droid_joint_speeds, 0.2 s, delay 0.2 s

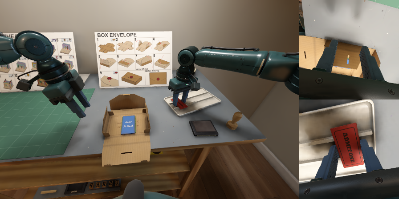R joints 102 36 -104 85 100 -84 27, 527 -191 25, 0 0 -100, -34 94 0, 39. L joints 119 50 -109 106 115 -79 -38, 437 184 96, 0 -20 -98, 100 0 0, 40. Torso joints 252. Base. Head -6 38. Camera 115 -9 372, 78 -8 -62, -10 -99 0

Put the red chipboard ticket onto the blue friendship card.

[0.27, -0.09, 0.05, 0.35, 0.20, -0.11, 0.65, 0.68, -0.01, -0.01, 0.00, -0.01, 0.00, 0.00, 0.00, 0.63, 0.000, 0.000, 0.000, 0.00, 0.00, 0.00]
